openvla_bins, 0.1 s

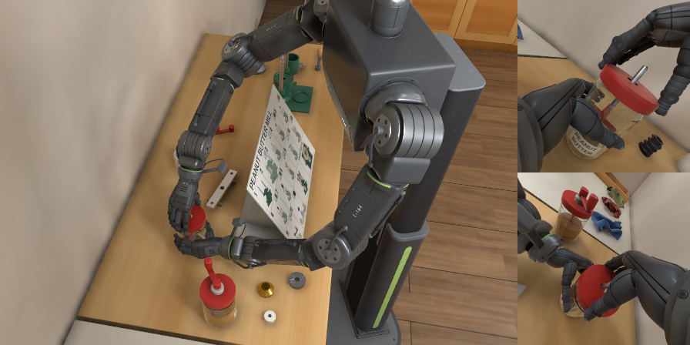R -180 119 1287, 3 65 76, -38 71 -60, 79, tips 11 -6 105, 18 86 105, 4 87 105, -10 84 102, -23 81 89. L -189 162 1340, -54 -43 73, 83 -41 37, 78, tips 12 8 103, 18 -83 105, 3 -83 105, -11 -84 102, -23 -81 89. Base. Camera 1972, 0 -66 -75

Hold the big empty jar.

127 128 127 129 149 151 203 128 128 128 128 128 128 128 128 128 128 128 128 128 128 128 128 128 128 128 128 128 200 128 128 128 128 128 128 128 128 128 128 128 128 128 128 128 128 128 128
